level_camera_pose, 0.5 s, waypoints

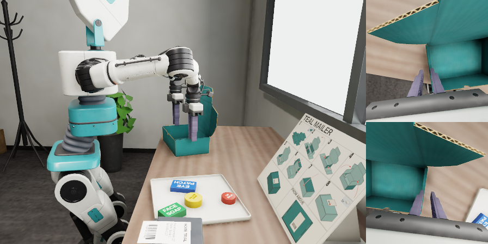R 49 377 1147, 1 100 2, 30 1 -95, 24. L -34 377 1406, 2 100 -1, 30 -2 -95, 23. Base. Camera 1249, 0 26 97, 100 -1 0
R512594537501600502530501405024 L492594602502600499530498405023 B500500500

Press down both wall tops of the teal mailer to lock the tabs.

R512588531499600500530500405064 L490585605500600500530500405036
